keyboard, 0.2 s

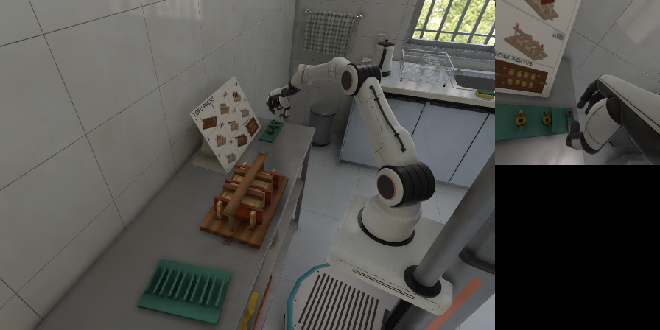R 160 747 1350, 0 100 -2, -62 1 78, 19, tips 24 38 155, 24 95 157, 9 62 105, -14 57 94, -30 56 84. Base. Camera 799, 0 63 78, 100 0 0

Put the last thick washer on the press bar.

> d2 f13 w8 e1
